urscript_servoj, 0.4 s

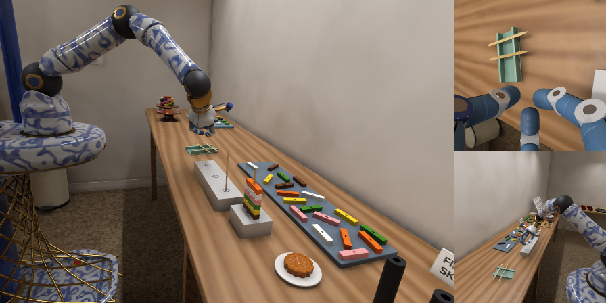R joints 10 50 -37 86 71 86 53, 574 -130 147, 29 66 -70, -42 -57 -71, 12, tips 0 -19 147, 10 6 147, -10 6 146. Torso joints 528. Base. Camera 323 -1039 383, 34 89 -31, 94 -33 7
servoj([0.1743, 0.8708, -0.6426, 1.5065, 1.2414, 1.4927, 0.9180])
rq_move(233)
set_thumb([0.000, -0.019, 0.147])
set_index([0.010, 0.006, 0.147])
set_middle([-0.010, 0.006, 0.146])
set_torso([0.528])
set_base([0.000, 0.000, 0.0000])

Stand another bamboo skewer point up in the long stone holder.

servoj([-0.2800, 0.9264, -0.8483, 1.4132, 1.0131, 1.3336, 1.8462])
rq_move(234)
set_base([0.000, 0.000, -0.0003])
